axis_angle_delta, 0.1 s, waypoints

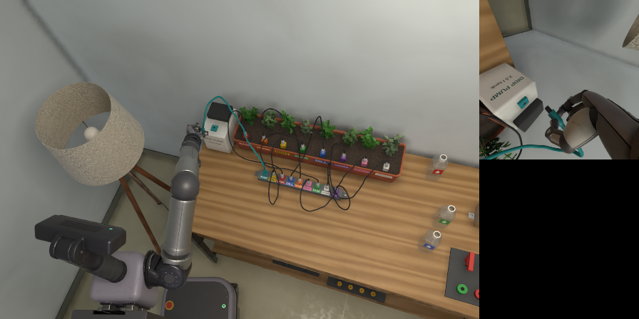R 663 -189 1063, 64 -56 -53, 57 80 -15, 1, tips 17 29 90, 16 48 91, 6 38 53, -8 37 46. Base. Camera -180 -566 2460, 44 14 -89, 3 -99 -15

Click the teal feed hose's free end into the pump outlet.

position: 5.9 -0.8 -1.7; rotation: 0.22 -0.76 -0.60 12.8; gripper: 0.1; thumb: 0.2 1.8 -1.1; index: 0.4 -1.7 -1.2; middle: 0.0 0.0 0.0; ring: 0.0 -0.2 0.2
base: 0.0 0.1 0.0
